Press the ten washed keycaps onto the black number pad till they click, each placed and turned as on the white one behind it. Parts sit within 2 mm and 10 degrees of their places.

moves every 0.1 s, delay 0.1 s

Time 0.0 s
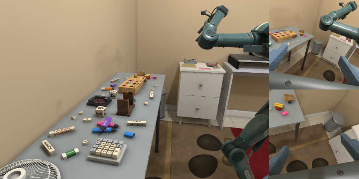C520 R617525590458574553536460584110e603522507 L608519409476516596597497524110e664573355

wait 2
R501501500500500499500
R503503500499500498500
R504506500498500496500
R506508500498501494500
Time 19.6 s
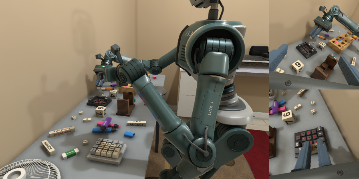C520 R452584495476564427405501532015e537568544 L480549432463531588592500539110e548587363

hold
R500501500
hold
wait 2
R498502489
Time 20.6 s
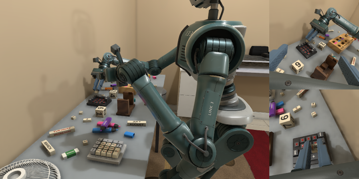C520 R450588485476564427405501532015e535569537 L480549432463531588592500539110e548587363

R498514490
R499510496
R500506499
hold
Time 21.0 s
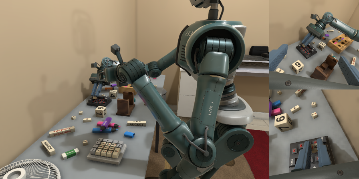C520 R449593482476564427405501532015e535570535 L480549432463531588592500539110e548587363

R500501500
hold
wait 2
R500501501
R500503501
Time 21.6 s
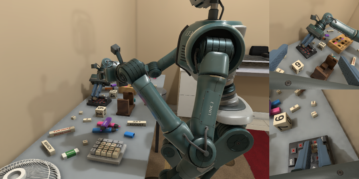C520 R449594482476564427405501532015e535570535 L480549432463531588592500539110e548587363

hold
R500501500500500500510
R500501500500500500508
hold
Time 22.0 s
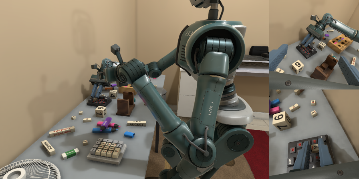C520 R449595482476564427405501532024e535571535 L480549432463530588592500539110e548587363

hold
R500499500
R500498500
R500496500
R500496500
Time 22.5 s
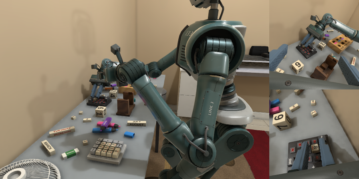C520 R449594482476564427405501532023e535570535 L480549432463530588592500539110e548587363

hold
R500499500
hold
hold
hold
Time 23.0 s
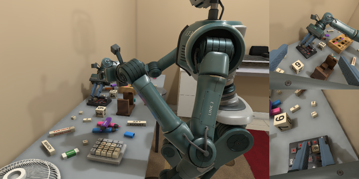C520 R449593482476564427405501532023e535570535 L480549432463531588592500539110e548587363

R500500500500500500477
R500501500
hold
hold
hold
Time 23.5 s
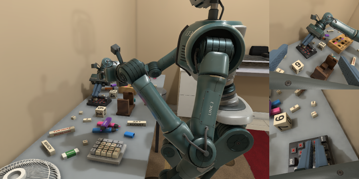C520 R449593482476564427405501532000e535570535 L480549432463531588592500539110e548587363

hold
hold
R500502500
R500505500
R500508500
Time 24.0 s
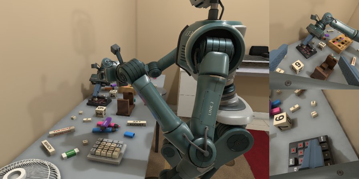C520 R449594482476564427405501532000e535571535 L480549432463531588592500539110e548587363

R500510500
R501514500
R501516501
hold
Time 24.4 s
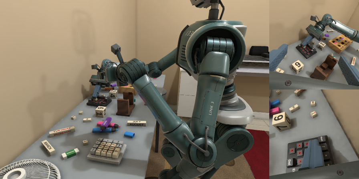C520 R448595481475563426405500532000e535571535 L480549432463530588592500539110e548587363

hold
R502506502
R502498502
R502488501
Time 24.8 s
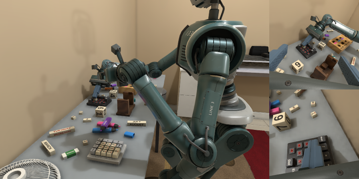C520 R449595482475563427405500532000e535571535 L480550432463530588592500539110e548587363

R504477500501500500529
R512470501
R522468503e509504512
R534472505
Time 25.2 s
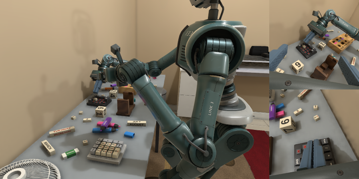C520 R452584482475564427405500532011e537571539 L480549432463530588592500539110e548587363

R544478505
R549485506
R551491506
R551496506e534514518
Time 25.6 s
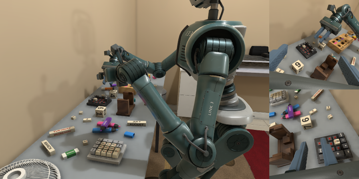C520 R472575484475564428405500533029e549576549 L480549432463530588592500538110e548587363

R552500506e537514516
R552504506e540511517
R551507506e544509517
R550511506e548507515
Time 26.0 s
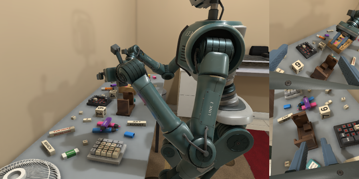C520 R495576487475564428405500533029e567581557 L480549432463530588592500538110e548587363

R549516506e551504514
R543521505
R536524504
R526523503
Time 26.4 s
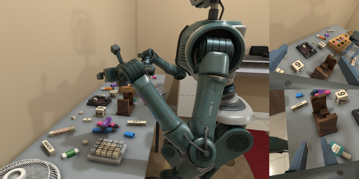C520 R515583489475564428405500532029e590582561 L480549432463530588592500539110e548587363

R517521502
R509516501
R505511500
hold
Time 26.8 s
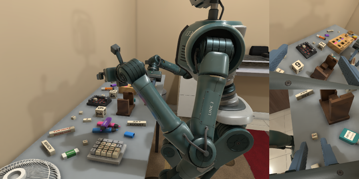C520 R522591490475564428405500532029e599581562 L480549432463530588592500539110e548587363

hold
hold
R496503490
R492506479499499500500
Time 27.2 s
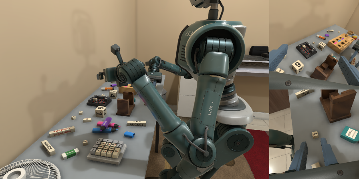C520 R522592489476565428405500532029e598582561 L480549432463531588592500539110e548587363

R491509476
R492512478500498500500
R494513484
R497513491e499507490
